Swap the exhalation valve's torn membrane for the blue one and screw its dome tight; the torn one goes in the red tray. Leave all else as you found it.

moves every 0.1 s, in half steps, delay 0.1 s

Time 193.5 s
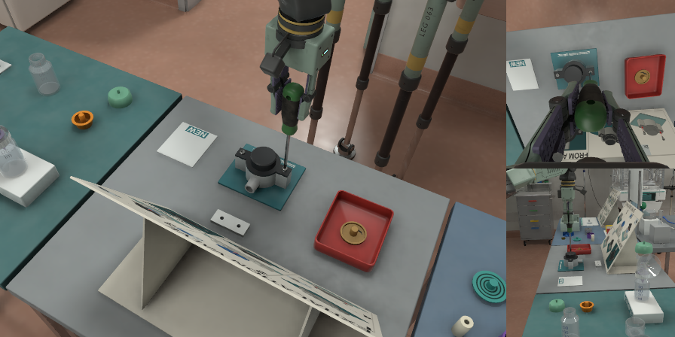C551 R521627390501600501569500428031e489584472

R500506500502620499500e495508503
R500506500500618500500e499502505
R500504500500618500500e495510503
R500504500501612497500e496506505
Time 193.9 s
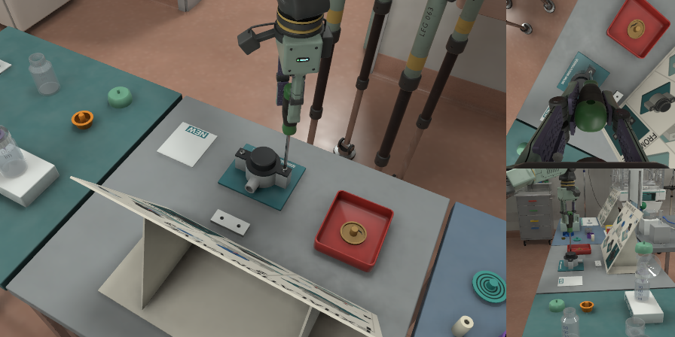C551 R521627390501600500488500401031e489585473

R500504500501572497500
hold
R500504500500506500500
hold
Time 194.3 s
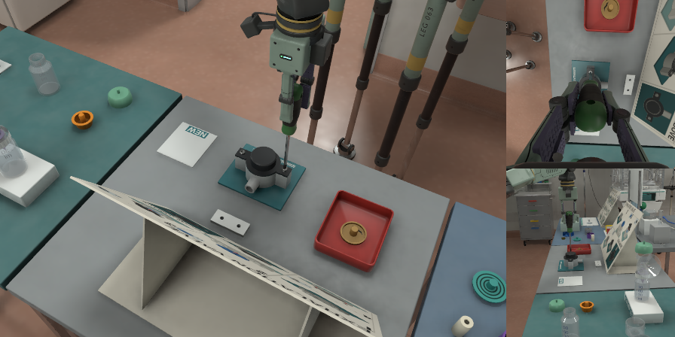C551 R521627390501600499458500409031e489584474

hold
R500496500500494500500
R500490500500482500500
R500490500500444500500
R500496500500404500500
